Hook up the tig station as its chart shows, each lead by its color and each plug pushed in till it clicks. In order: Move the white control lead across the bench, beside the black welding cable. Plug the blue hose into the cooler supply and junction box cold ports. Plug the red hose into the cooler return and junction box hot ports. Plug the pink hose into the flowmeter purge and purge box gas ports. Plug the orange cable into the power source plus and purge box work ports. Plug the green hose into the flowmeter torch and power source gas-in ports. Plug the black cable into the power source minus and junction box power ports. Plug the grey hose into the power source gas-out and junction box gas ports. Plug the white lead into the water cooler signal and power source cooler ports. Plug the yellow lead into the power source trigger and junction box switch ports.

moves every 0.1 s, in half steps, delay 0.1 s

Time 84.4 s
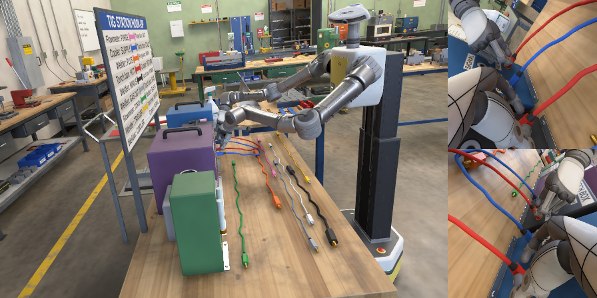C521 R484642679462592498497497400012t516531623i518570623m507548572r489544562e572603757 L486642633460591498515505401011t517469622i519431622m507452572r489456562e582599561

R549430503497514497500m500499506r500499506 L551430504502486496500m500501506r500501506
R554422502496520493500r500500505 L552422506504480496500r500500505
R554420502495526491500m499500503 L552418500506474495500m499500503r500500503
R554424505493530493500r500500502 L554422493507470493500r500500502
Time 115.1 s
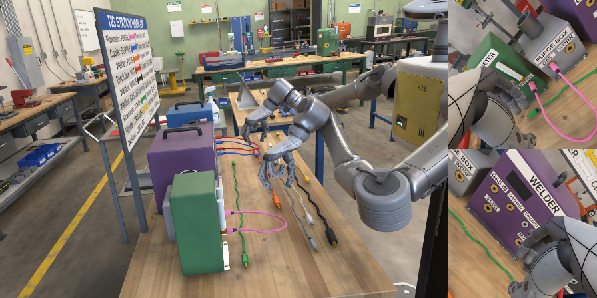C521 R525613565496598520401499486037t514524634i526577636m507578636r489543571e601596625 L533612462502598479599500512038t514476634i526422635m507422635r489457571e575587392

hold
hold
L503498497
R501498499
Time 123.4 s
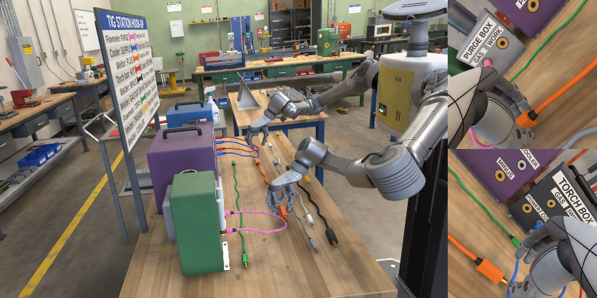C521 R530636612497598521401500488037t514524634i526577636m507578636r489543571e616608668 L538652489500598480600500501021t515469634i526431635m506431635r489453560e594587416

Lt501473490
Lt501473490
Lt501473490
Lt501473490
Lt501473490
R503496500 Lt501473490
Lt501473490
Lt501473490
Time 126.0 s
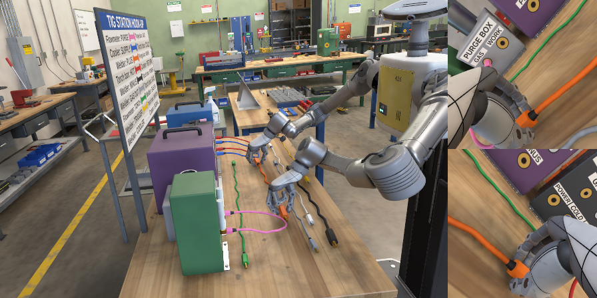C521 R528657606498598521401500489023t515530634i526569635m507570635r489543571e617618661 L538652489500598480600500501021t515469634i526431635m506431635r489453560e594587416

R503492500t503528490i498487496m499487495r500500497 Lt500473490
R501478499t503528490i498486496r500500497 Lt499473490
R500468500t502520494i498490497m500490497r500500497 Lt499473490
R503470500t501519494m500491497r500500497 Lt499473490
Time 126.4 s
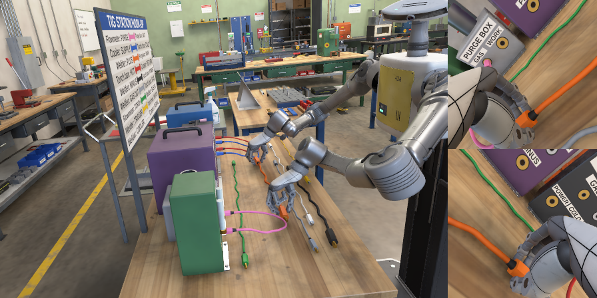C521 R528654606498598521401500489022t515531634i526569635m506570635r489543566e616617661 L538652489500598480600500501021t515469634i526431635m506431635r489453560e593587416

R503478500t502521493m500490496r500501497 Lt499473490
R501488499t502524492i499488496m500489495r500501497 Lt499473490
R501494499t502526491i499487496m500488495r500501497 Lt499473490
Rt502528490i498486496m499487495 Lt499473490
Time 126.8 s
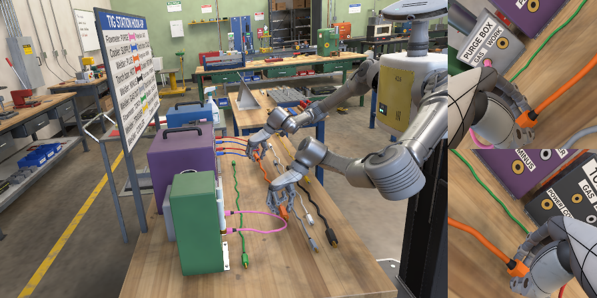C521 R528651606498598521401500489021t515531634i526568635m507569635r489545562e615616662 L538652489500598480600500501021t515469634i526431635m506431635r489453560e594587416

Rt502528490r500501498 Lt499473490
Rt502528490 Lt499473490
Rt502528490r500502499 Lt499473490
R501490499500498500500t502528489m500488495 L501490501500502500500t499473490
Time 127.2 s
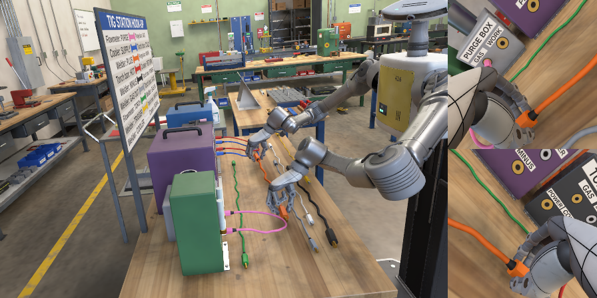C521 R528651606498598521401500489021t515531634i525568636m506569635r489546561e615616662 L538652489500598480600500501021t515469634i526431635m506431635r489453560e594587416

R502478496500496500500t502528489 L501478504500506500500t499473490
R503460492500492500500t502528489 L501458507499510501500t499473490
R503444486500488500500t502528490 L501440510499514501500t499473490
R504434477501482501500t502526491 L500430511500518500500t499473490
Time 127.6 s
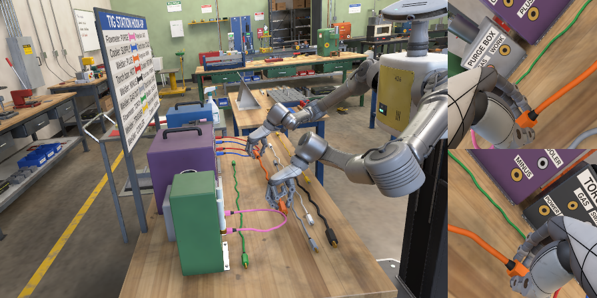C521 R528644604497598521401500483020t516532633i525568636m507569635r489547560e613612663 L538644491498598479600500494021t515469634i526431635m506431635r489453560e593583415

R502432468501476501500t502526491 L497428514500524500500t499473490e493448490
R499440458500470500500t502526490 L494438511499530501500t499473490e498446486
R496452449500468500500t501526490i498487495 L491450508499534501500t499473490
R495464442500466500500t501526490 L487464504500534500500t498473490
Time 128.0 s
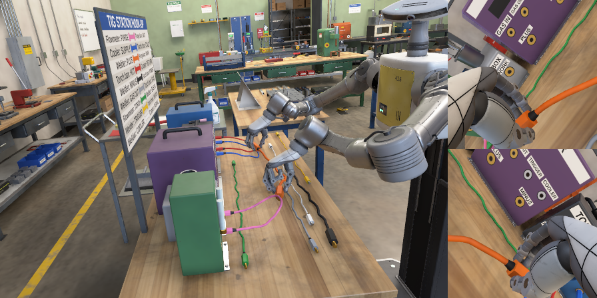C521 R527631596491597521407500463020t516532634i525568635m507569635r489547560e606606663 L536631493493597479596501473021t515469634i526432635m506431635r489453560e592572412

R494472438500466500500t501527490 L486472505500536500500t498473490
R494476435499466501500t501527491 L486476505501536501500t498472490
R495476436499466501500t501527491 L486476502500536503500t498472490
R495476436499464501500t501527490 L486476502500536503500t498472490
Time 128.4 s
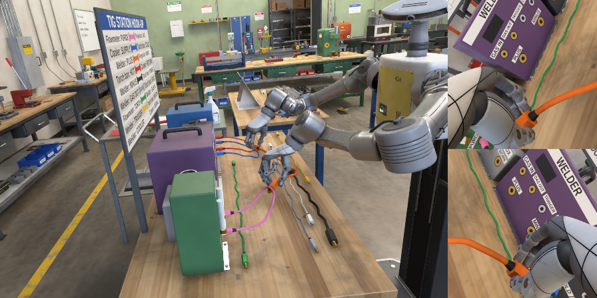C521 R525626582486597518420500440020t516532634i525567635m507569635r489547560e598603658 L532626494487597481585501448021t515469634i526432635m506431635r489453560e595566409

R494476438499464501500t501527490 L486476502500536500500t498472490
R492476436500466500500t501527490 L486476505500536500500t498472490e500462497
R492476436500466500500t501527490 L484478504499536501500t498472490
R494476438499466501500t501527490 L486476502499536501500t498472490
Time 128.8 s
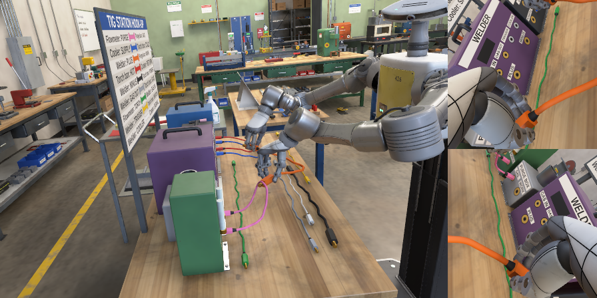C521 R522622568481597515439500421020t515532634i525567635m507569635r489547560e590599652 L528622495481597484567501426021t515469634i526432635m506431635r489453560e596558407

R495476436499464501500t501527490 L486476502500536500500t498472490
R494476438499464501500t501527490 L487474504500536500500t498472490
R494476438499466501500t501527490m499489496 L486474505499536501500t498472490
R494476438499466501500t501527490 L486476505499536501500t498472490
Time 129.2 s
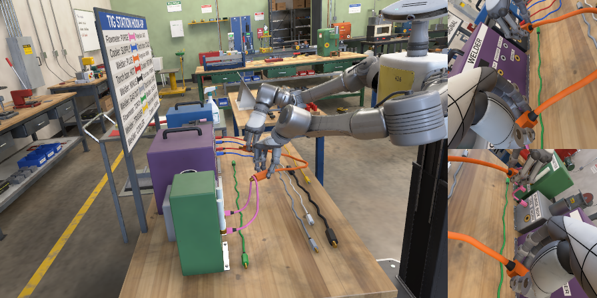C521 R520617554477597509462500407020t516532634i525567635m507569635r489547560e582594645 L525617496477597489545500410018t516468634i526433635m506434634r489453560e596549408

R494476438499466501500t501527490 L484476504499536501500t498471490i498514496
R493476440500466500500t501527490 L484476504499536501500t498471490
R493478440500466500500t501527490 L486476505499536501500t498472490i498514495e484470521
R489488444499468501500t501527490i499488496 L483486505499532501500t498472490e478482526
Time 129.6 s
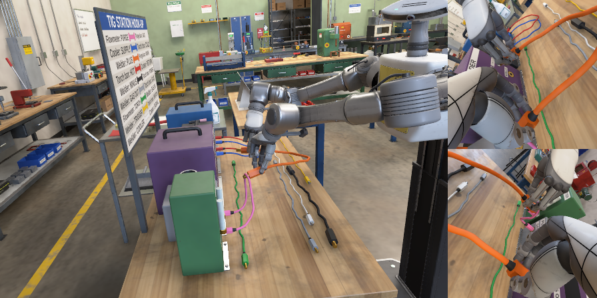C521 R518613541475597504485500401020t515532634i525567635m506569635r489547560e576590638 L521613497474596494522500402018t516467634i526432636m506434635r489453560e594543410

R486506453499474501500t501527490 L481504506499528501500t497472490
R481532465500482500500t500527490 L476530506500520500500t497473490i497517494m500507498
R475554477500488503500t500527489 L472554505500512500500t497474490i496519493m500504499
R471572486499494501500t500527489 L470572503500506500500t497474490
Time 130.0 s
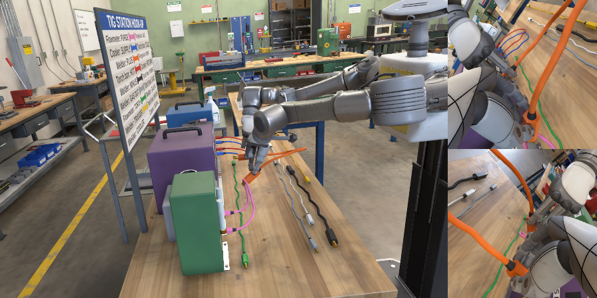C521 R514617532475597500503500400020t516532634i526567635m507569635r489547560e571588628 L516617498472596499504500400013t516465634i527431636m506440633r489453560e590543414

R469580493t500527490 L470578503t497474490m500503499e469556529
R470576498t500527490 L472576502499500501500t497474489e471552530
R476568501t500527490 L476568501499500501500t503473490i497517495m500508497e478548529
R482558501t500527490 L482556501t503473490e479544528
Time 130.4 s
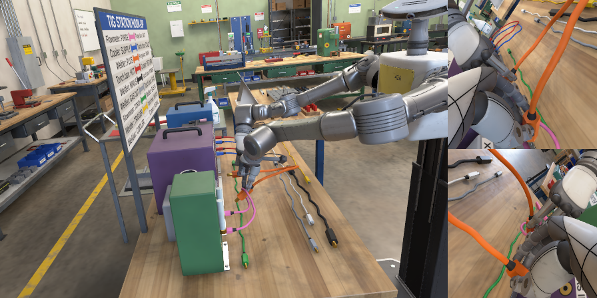C521 R507634530475597499505500400020t516532634i526567635m507569635r489547560e571594622 L509634498473596499502500400013t516465634i526431636m506439633r489453560e585554420

R482540501t500527490 L483538499t503473489i497518494
R490530501t500527490 L489530500t503472489i496519494m500510496
R496516501t500527490 L493518501t503472490
R499508501t500527490 L499508501t503472489
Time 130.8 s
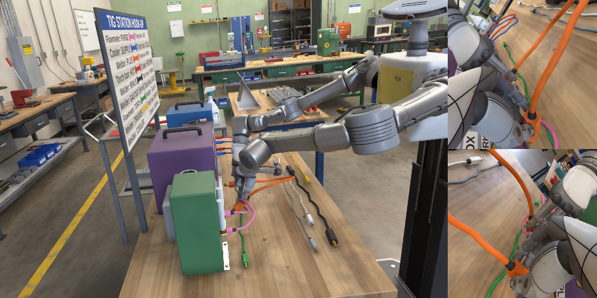C521 R503643530475597499504500400020t516532634i526567635m507569635r489547560e572598619 L505643498473596499502500400013t516464634i526431637m507439634r489453560e582562424

Rt500527490 Lt503471489i497520493
Rt500527490 Lt503471489m499511495
Rt500527490 Lt500486494i498510496
R503498500501500501500t500527490 Lt500488494i497511496
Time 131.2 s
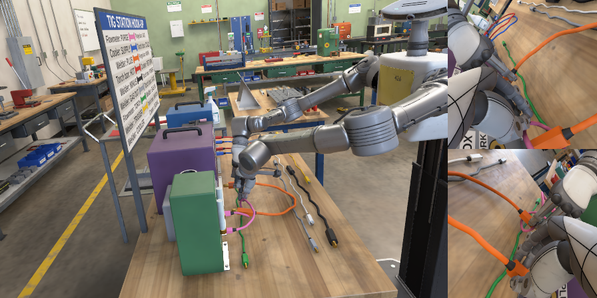C521 R503644530474597499504500400020t516532634i526567635m507569635r489547560e572599618 L505643498472596499502500400000t519448629i526440634m506448630r489453560e582562424

Rt500527490 Lt500487494i497512496m500503500
Rt500527490 Lt500487494i498513495
Rt500527490 Lt498511505i501499501m500493505r500504511
Rt500527490 L503498503t498508505i500503501m500495505
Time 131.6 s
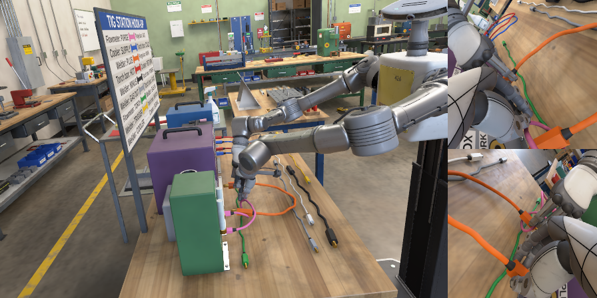C521 R503644530474597499504501400020t516532634i526567635m507569635r489547560e572599618 L505643498472596499502500400000t519449630i526439635m506450631r489455563e582562424

Rt500527490 Lt499506504i500504500m500498504r500502508
Rt500527490 Lt499502502i500507499
Rt500527490 L503498500t500501502i500508499m501501502
Rt500527490 Lt500499501
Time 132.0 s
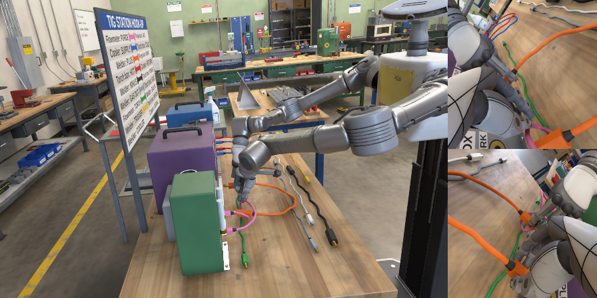C521 R503644530474597499504501400020t516532634i526567635m507569635r489547560e572599618 L505643498472596499502500400000t518451634i527442637m506450634r489457571e582562424

Rt500527490 Lt500497499i497506498m500501500
Rt500527490 Lt501485494i495512496m499506496r500499498
Rt500527490 Lt503475488i494517493m498511493r500500497
Rt500527490 Lt503473487i495519492m498511493r500500497
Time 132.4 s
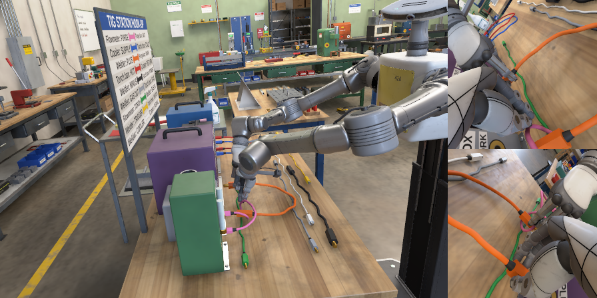C521 R503644530474597499504501400020t516532634i526567635m507569635r489547560e572599618 L505643498472596499502500400000t518450634i526443637m506452634r489456570e582562424

Rt500527490 Lt503474487r500500497
Rt500527490 Lt503475487r500500497
Rt500527490 Lt502477489i491514494m499505497r500500497
R507498502t500527490 Lt502478489r500499497
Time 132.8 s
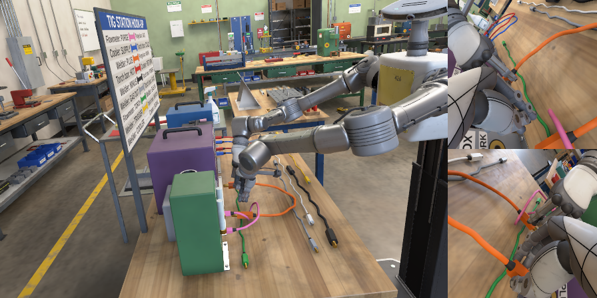C521 R503644530474597499504501400020t516532634i526567635m507569635r489547560e572599618 L505643498472596499502500400000t519446632i529444636m506457631r489456565e582562424

Rt499527490 Lt502478489i493517493r500499497
R507496502t499527490 Lt502477488r500499497
R504496502t499527490 Lt499508502i498504498m501487505r500499498
Rt499527490 Lr500500503
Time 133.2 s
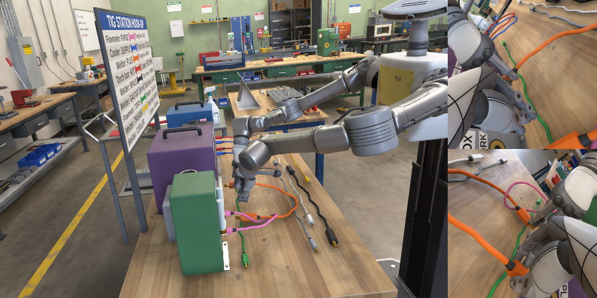C521 R504644530474597499504501400020t516532634i526567635m507569635r489547560e572599619 L505643498472596499502500400000t519445632i531445636m506458630r489455562e582562424

Rt499527490m500489496 Lr500501506
R503496500t499527490 Lt500502500i498505498m500496502
Rt499527490 Lt499504500i499505499m500496502r500500501
Rt499527490 Li499504499r500500501
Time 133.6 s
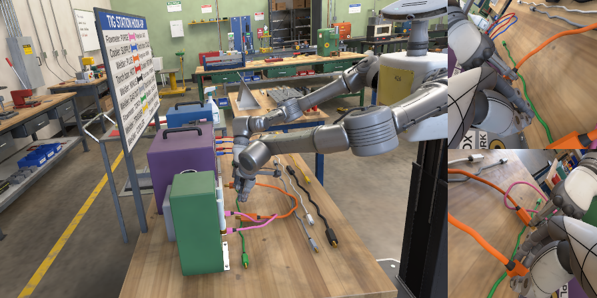C521 R504644530474597499504501400020t516532634i526567635m507569635r489547560e572599619 L505644498472596499502500400000t519448632i528442637m506451633r489456567e582562424

Rt499527490 Li498504499r499500500
Rt499527490 Lr500500499
Rt499527490 L504498499t499508501i500498500m501491503r501500500
Rt499527490 L506498497500502500500t497519502i500488501m501481504r501501503
Rt499527490 L506498495t495527502i502479501m500475503r500501505
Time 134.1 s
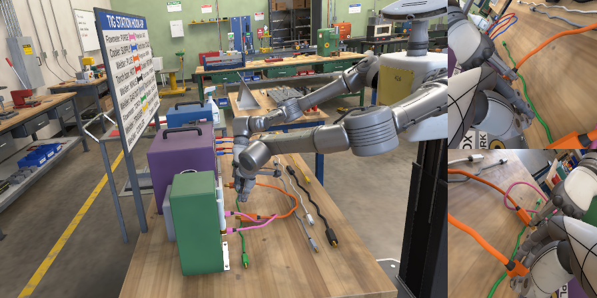C521 R504644530474597499504501400020t516532634i526567635m507569635r489547560e572599619 L505644498472596499502500400000t518452632i527441637m506447633r490456567e582563423

Rt499527490 L507498490500504497500t496522501i500481500m500481501
Rt499527490 L509498489t498511500i499491499
Rt499527490 L509498489501504499500
Rt499527490 L509500489500504500500i499501499
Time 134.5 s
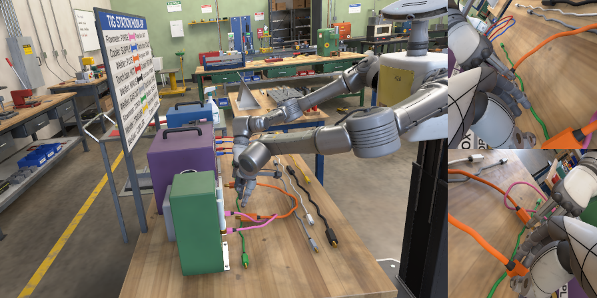C521 R504644530474597499504501400020t516532634i526567635m507569635r489547560e572599619 L506644495474596500499500400038t514477634i527421637m506423636r489457571e583563422

Rt499527490 L509500489499504499500t500499500
Rt499527490 L509498489500504497500
Rt499527490 L507498490500504497500i499500499m500500499
Rt499527490 L507498490499504499500
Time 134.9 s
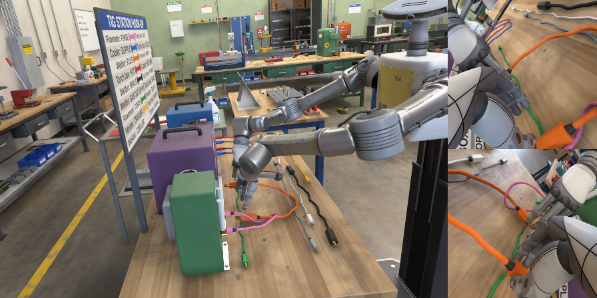C521 R504644530474597499504501400020t516532634i526567635m507569635r489547560e572599619 L507644493475597501496500400038t514477634i526422636m507423636r489457571e584564421

Rt499527490 L509500489499506499500
Rt499527490i497488496 L509500489
Rt499527490 L507502490501504499500
Rt499527490 L506508495
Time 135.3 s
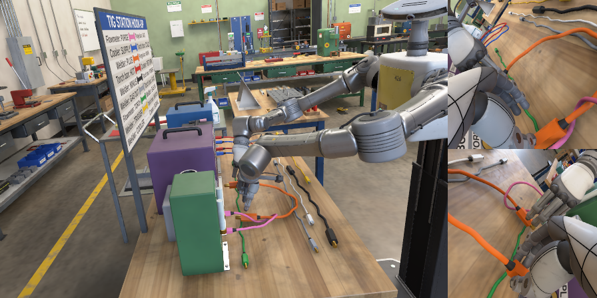C521 R504644530474597499504501400020t516532634i526567635m507569635r489547560e572599619 L508644490476597502493500400037t514476634i526422635m506423635r489457571e585565419

Rt499527490 L504518496
Rt499527490 L504522496
Rt499527490 L506524495
Rt499527490 L509520495
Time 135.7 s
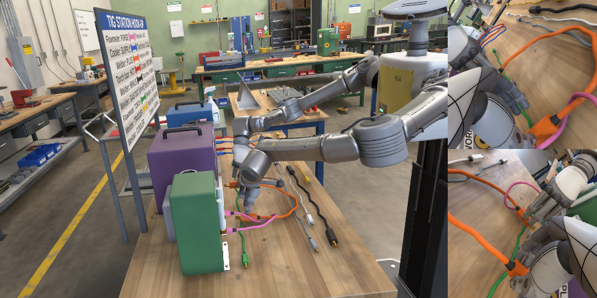C521 R504644530474597499504501400020t516532634i525567635m507569635r489547560e572599619 L509649489476597502492500400037t514476634i526422635m506423635r489457571e586569419

Rt499527490 L510518493e498510504
Rt499527490 L513516493
Rt499527490 L514516495
Rt499527490 L513516496t500500501
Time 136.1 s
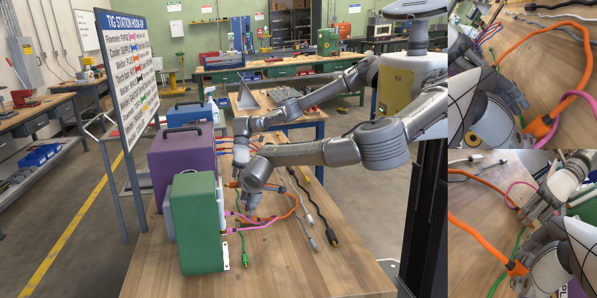C521 R504644530474597499504501400020t516532634i525567635m507569635r489547560e573599619 L510652487476597502491500400037t514476634i526422635m506423635r489457571e586569419

Rt499527490 L509512497
Rt499527490 L507506499
Rt499527490
Rt499527490 Lt500501500
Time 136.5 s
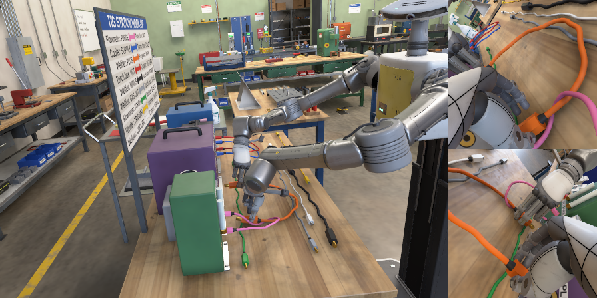C521 R504644530474597499504501400020t516532634i525567635m507569635r489547560e573599619 L511654487476597502491500400036t514475634i526422635m506423635r489457571e587570418

Rt499527490
Rt499527490 Lt500502500
Rt499527490
Rt499527490 L506504497
Rt499527490 L509504495500500500500
Rt499527490 L509508492501500501500
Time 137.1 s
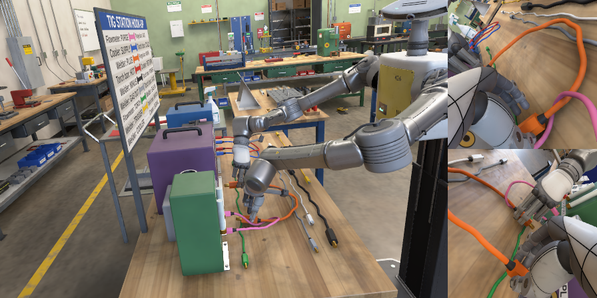C521 R504644530474597499504500400020t516532634i525567635m507569635r489547560e573599619 L512654487476597502491500400037t514476634i526422635m506423635r489457571e587570418

Rt499527490 L510512490501500501500t500501500m500501500
Rt499527490 L509512492t500501500i500504500m500504500
Rt499527490 Lt500501500
Rt499527490i499488496 L507508496t500501500m500504500
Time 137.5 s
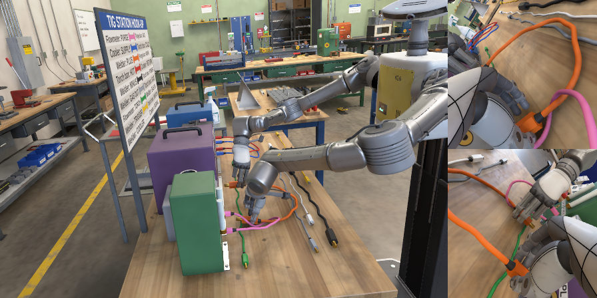C521 R504644530474597499504500400020t516532634i525567635m507569635r489547560e573599619 L512655485474597502490500400033t514474634i526425635m506425635r489457571e588571417

R503498500t498527490 Li500503500m500504500
Rt498527490 Li500503500m500504500
Rt498527490 Li500504500m500504500
Rt498527490 Li500504500m500504500
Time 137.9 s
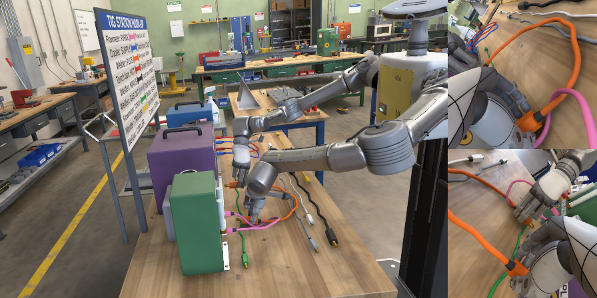C521 R504644530474597499504500400020t516532634i526567635m507569635r489547560e573599619 L512656485474597502490500400028t515474634i526429635m506430635r489457571e588571417

Rt498527490 L507504499i500504500m500504500
Rt498527490 L507496502i500504500m500504500
Rt498527490 L507488507i500504500m500504500
Rt498527490 L505476511i500504500m500505500
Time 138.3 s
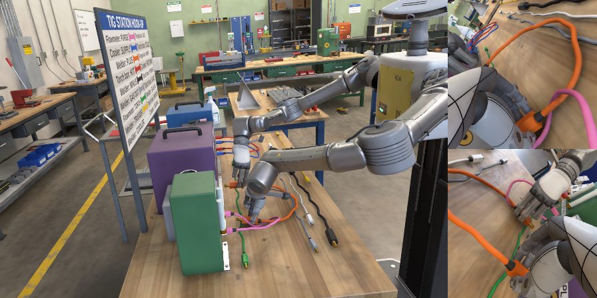C521 R504644530474597499504500400020t516532634i526567635m507569635r489547560e573599619 L512655485474597502490500400023t515474634i526434635m506435635r489457571e588570417

Rt499527490 L502468514i500504500m500505500
Rt499527490 L501470513i500504500m500505500e494484505
Rt499527490 L501478510i500504500m500505500
Rt499527490 L501488507i500504500m500505500
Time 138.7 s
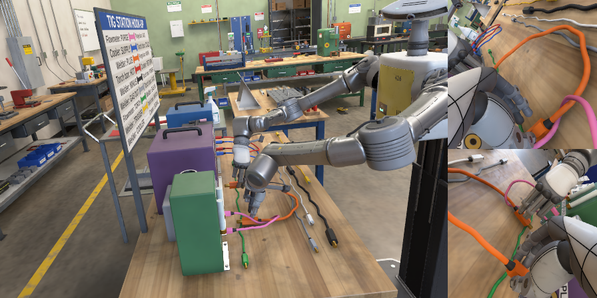C521 R504644529474597499504501400020t516532634i526567635m507569635r489547560e573599619 L513650488475597502491500400019t514475634i526438635m506441635r489457571e588567417

Rt499527490 Li500504500m500505500
Rt499527490 Li500505500m500505500
Rt499527490 Lt500497500i500501500m500500499
Rt499527490 Lt501485498i499504498m500503497r500500498
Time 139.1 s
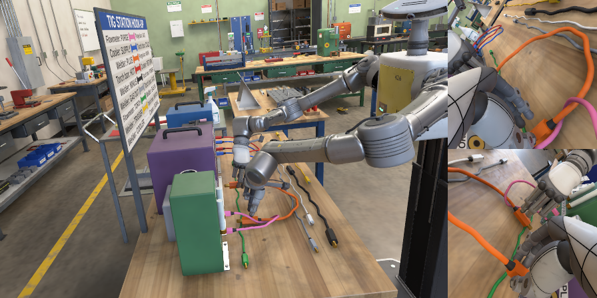C521 R504644529474597499504501400020t516532634i526567635m507569635r489547560e573599619 L512649488475597503491500400013t514475634i526444635m506448635r489457571e588566417

Rt499527490 Lt501497500i500501500m500497500r500499500
Rt499527490 Lt500498501r500500501
Rt499527490 Lt500498501r500500501
Rt499527490 Lt501494500
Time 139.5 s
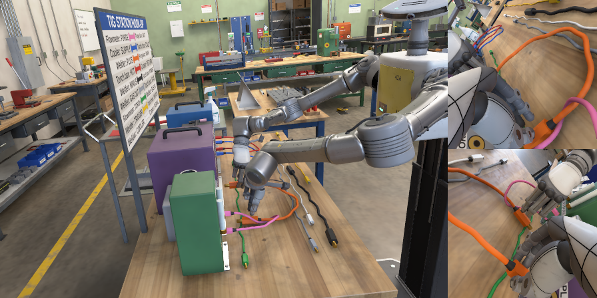C521 R504644529474597499504501400020t516532634i526567635m507569635r489547560e573599619 L512649488475597503491500400007t515469634i526445635m506446635r489456571e588567417

Rt499527490 Li500491500m500491500
Rt499527490 Lt500501500i500486501m500487500
Rt499527490 Lt499506500i500486500m500486500
Rt499527490 L501498501t499509500i500488500m500488501
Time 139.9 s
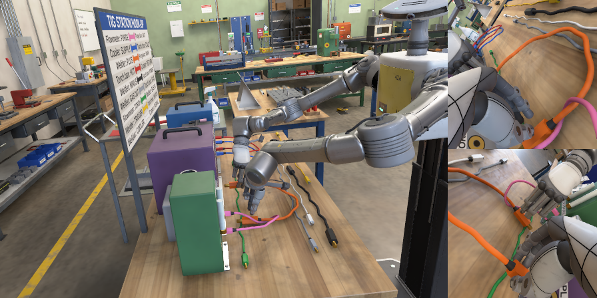C521 R504644529474597499504501400020t516532634i526567635m507569635r489547560e573599619 L512649488475597503491500400014t516465634i526435636m506435635r489457572e588567417

Rt499527490 L500500500500498500500t498509500i500490500m500490501
Rt499527490 L500500500499498499500m500494500
Rt499527490 L500500500i500497500
Rt499527490 L499500501499498499500
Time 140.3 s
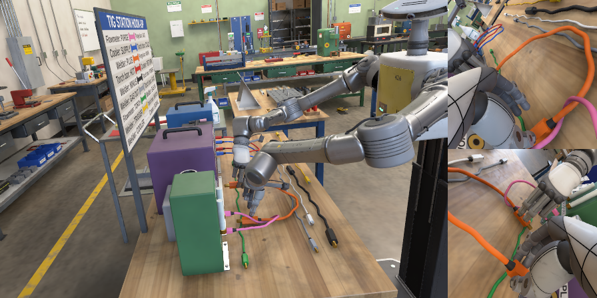C521 R504644529474597499504501400020t516532634i526567635m507569635r489547560e573599619 L512649488476597502492500400035t514475634i526423636m507423635r489457572e587567418

Rt499527490 L500500500500498497500
Rt499527490 L500500500
Rt499527490 L500500500
Rt499527490 L500500500499498499500
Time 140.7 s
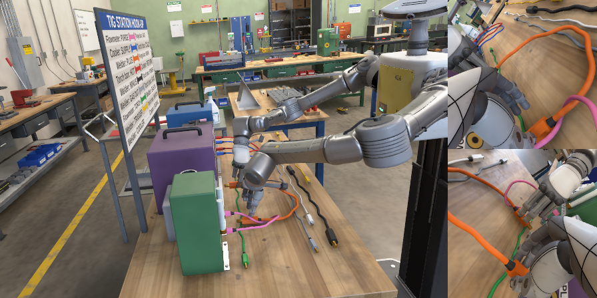C521 R504644529474597499504501400020t516532634i526567635m507569635r489547560e573599619 L511650488477597502493500400036t514475634i526423636m507423635r489457572e587567418

Rt499527490 L500500500t500501500
Rt499527490 L500504500
Rt499527490 L501510499501500499500
Rt499528490 L504516496
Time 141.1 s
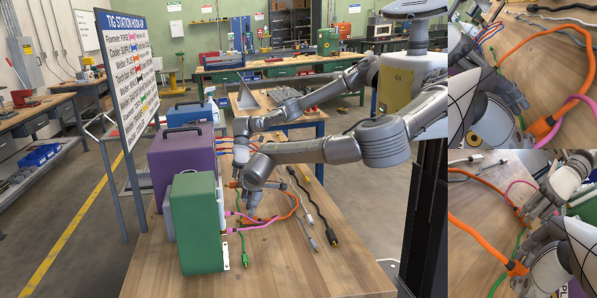C521 R504644530474597499504501400020t516532634i526567635m507569635r489547560e573599619 L511651487478598501494500400036t514475634i526423636m507423635r489457572e586568419

Rt499528490 L506520495
Rt499527490 L510520493
Rt499527490 L513518493t500499500i500503500m500502500
Rt499527490 L513516496t500501500i500506500m500505500
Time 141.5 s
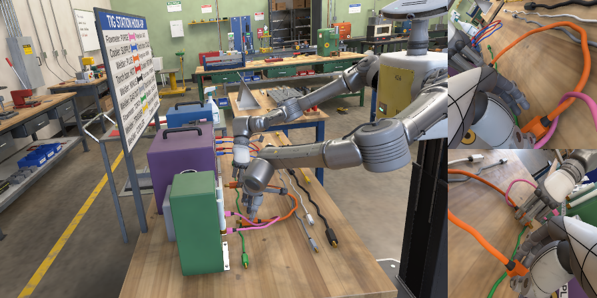C521 R504644530474597499504501400020t516532634i526567635m507569635r489547560e573599619 L511654486478598502493500400036t514476634i526423636m507423635r489457572e587570419

Rt499527490 L511514498t500501500i500506500
Rt499527490 Lt500501500i500506500m500505500
Rt499527490 Li500506500m500505500
Rt499528490 Li500506499m500505500
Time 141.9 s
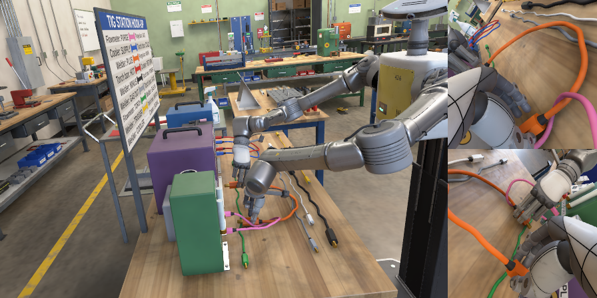C521 R504644530474597499504500400020t516532634i526567635m507569635r489547560e573599619 L512655486478597501493500400029t514475634i526431636m506429635r489457572e587571418

Rt499528490 Li500506500m500505500
Rt499527490 Li500505500m500505500
Rt499527489 Li500505500m500505500
Rt499528489 Li500506500m500505500
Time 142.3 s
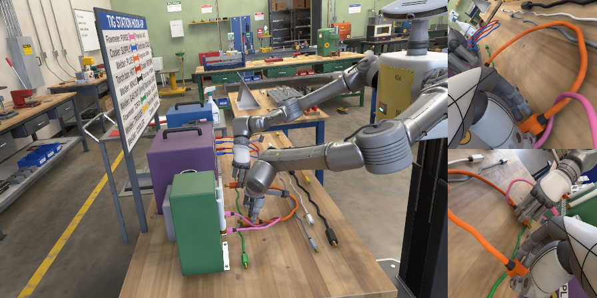C521 R504644530474597499504500400020t516532634i526567635m507569635r489547560e573599619 L512655486478597501493500400022t514475634i526438636m506436635r489457572e587571418

Rt499527490 Li500506500m500505500
Rt499527490 Li499500500m500505500
Rt499527489 Li499499499m500505500
Rt499527489 Lm500505500
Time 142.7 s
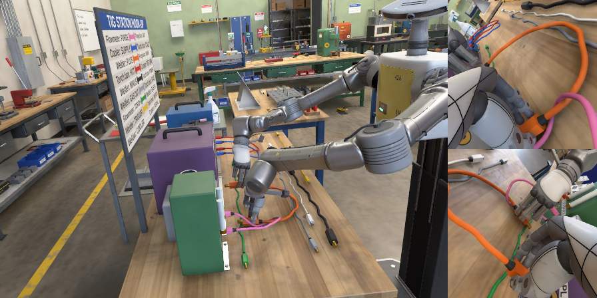C521 R504644530474597499504500400020t516532634i527567635m507569635r489547560e573599619 L512655486478597501493500400018t514476634i526440636m507442636r489457572e587571418

Rt499527489 Lt501492499i499506498m500503498
Rt499527490 Lt501490499i499507498m500503497r500500498
Rt499527490 Lt501490499i499507499m500504497r500500497
Rt499527490 Lt501489498r500500497
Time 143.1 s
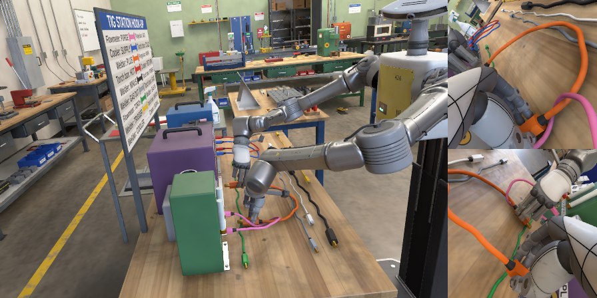C521 R504644530474597499504500400020t516532634i527567635m507569635r489547560e573599619 L512655486478597501493500400017t514475634i526442635m507442636r489456570e587571418

Rt499527490 Lt501489498i499507498m499506497r500500497
Rt499527490 Lt501490499m499505498r500499498
Rt499527490
Rt499527490
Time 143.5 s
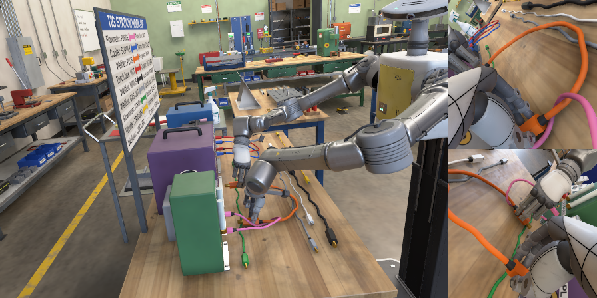C521 R504644530474597499504500400020t516532634i527567635m507569635r489547560e573599619 L512655486478597501493500400016t514475634i526443636m507443635r489456567e587571418

Rt499527490 L503498500500500500500
Rt499527490 Lt501489498i498507498m500506498
Rt499527490
Rt499527490
